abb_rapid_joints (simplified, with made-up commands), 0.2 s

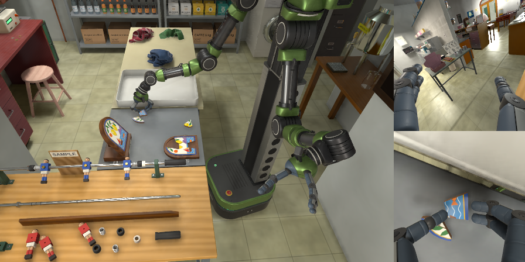R joints 6 21 61 16 -44 154, 650 -260 21, 0 -1 -100, -98 -21 0, 37, tips 0 -27 129, 12 27 131, -12 27 131. L joints 78 20 110 66 -99 27, 388 738 457, 79 58 -18, 47 -77 -42, 126, tips 0 75 145, 12 -74 147, -12 -74 147. Torso joints 750. Base. Camera 769 1011 1082, -26 -67 -70, -95 32 4
T_ROB_R: MoveAbsJ [6.1,20.6,60.8,16.4,-43.7,153.7], v10, fine, tool0;
T_ROB_R: g_MoveTo 37.2;
T_ROB_R: Set_thumb [0.0,-27.4,129.5];
T_ROB_R: Set_index [11.5,27.0,130.8];
T_ROB_R: Set_middle [-11.5,26.8,130.6];
T_ROB_L: MoveAbsJ [78.0,20.3,110.3,66.2,-99.0,27.3], v10, fine, tool0;
T_ROB_L: g_MoveTo 126.1;
T_ROB_L: Set_thumb [0.0,75.2,145.4];
T_ROB_L: Set_index [11.5,-74.1,146.5];
T_ROB_L: Set_middle [-11.5,-74.1,146.5];
Set_torso [750.2];
Set_base [0.0,0.0,0.0];

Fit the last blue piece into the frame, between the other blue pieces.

T_ROB_R: MoveAbsJ [6.1,20.9,60.0,16.4,-43.4,153.7], v20, fine, tool0;
T_ROB_R: g_MoveTo 37.3;
T_ROB_R: Set_thumb [0.0,-27.6,129.6];
T_ROB_R: Set_index [11.5,26.9,130.9];
T_ROB_R: Set_middle [-11.5,26.7,130.7];
Set_base [-0.1,0.0,0.0];
